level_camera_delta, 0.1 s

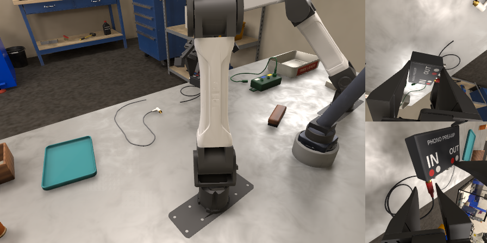R 51 335 813, -52 69 -50, -46 -72 -52, 35. L 39 312 720, 11 96 24, -74 -8 67, 59. Camera 437, -2 56 83, 100 4 0

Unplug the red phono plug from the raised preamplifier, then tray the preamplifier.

R495501500501501501500 L500500500500500500490
